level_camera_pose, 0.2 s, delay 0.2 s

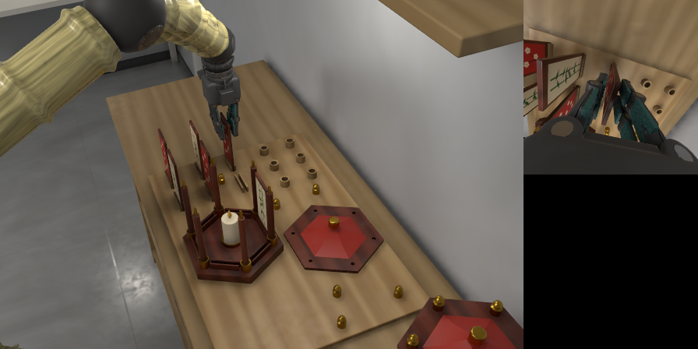R -133 842 1177, 0 100 -1, 93 0 37, 22. Base. Camera 974, -3 65 76, 100 5 0
R467710544500600499593500537022 B500500500

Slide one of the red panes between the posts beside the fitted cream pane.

R467711544500600499593500537002
